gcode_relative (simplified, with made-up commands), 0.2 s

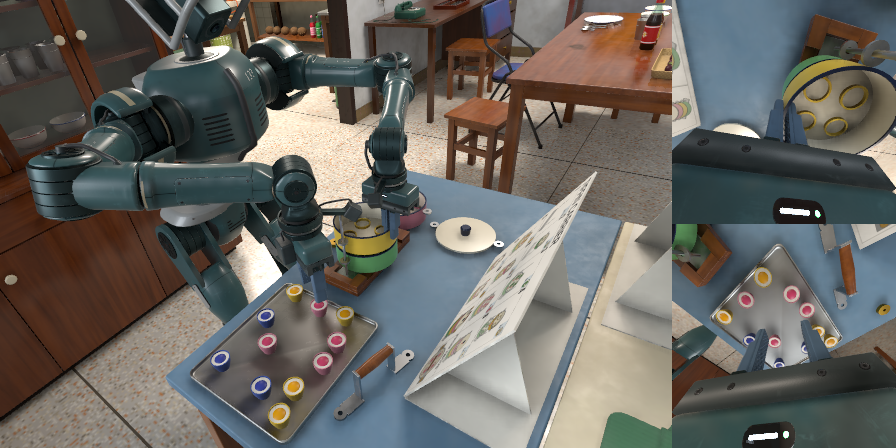R 495 -210 163, 0 0 -100, 91 -42 0, 46. L 492 47 111, -1 0 -100, -100 0 1, 4. Base. Camera 899 -582 667, -55 61 -57, 79 61 -11

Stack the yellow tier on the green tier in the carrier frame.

T2 G91 G1 X-0.7 Y0.0 Z-4.2 A0.0 B0.0 C0.0 S0.0
